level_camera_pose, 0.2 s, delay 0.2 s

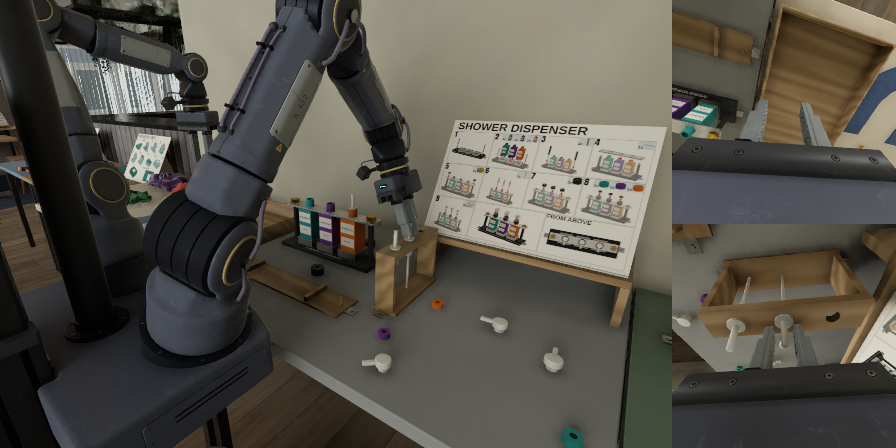R 155 284 733, 27 94 -22, 63 0 78, 22. L -363 164 987, 1 100 0, -88 0 48, 38. Base. Camera 444, -1 35 94, 100 2 0
R539571433527594478563500578022 L409541497501600500412500548038 B500500500

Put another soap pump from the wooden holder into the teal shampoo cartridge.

R539571433527594478563500578000
